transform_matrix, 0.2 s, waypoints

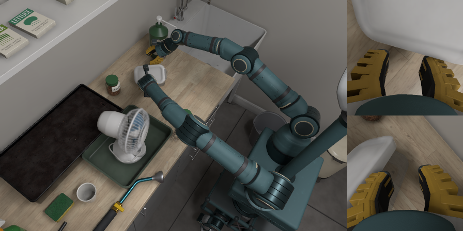R 845 -141 132, 56 42 -71, 79 -54 30, 36. L 771 -20 69, 32 -46 -83, -83 -56 -1, 42. Camera 248 665 1145, 25 -48 -84, -83 -56 7
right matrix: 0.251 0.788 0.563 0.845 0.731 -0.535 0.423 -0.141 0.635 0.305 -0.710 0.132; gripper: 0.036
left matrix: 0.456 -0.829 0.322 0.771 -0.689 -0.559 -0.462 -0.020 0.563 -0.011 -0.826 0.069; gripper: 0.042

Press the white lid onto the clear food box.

right matrix: 0.246 0.793 0.558 0.844 0.734 -0.528 0.427 -0.139 0.634 0.304 -0.711 0.128; gripper: 0.030
left matrix: 0.460 -0.826 0.326 0.772 -0.685 -0.563 -0.463 -0.023 0.566 -0.010 -0.824 0.070; gripper: 0.040
